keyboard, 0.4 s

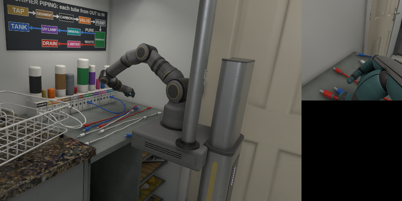R -96 357 1414, 19 71 68, 96 0 -27, 11, tips 12 23 105, 13 56 105, 5 36 62. Base. Camera 447, 2 26 97, 100 -9 0

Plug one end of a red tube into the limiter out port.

> d10 f8 w5 e3 x1
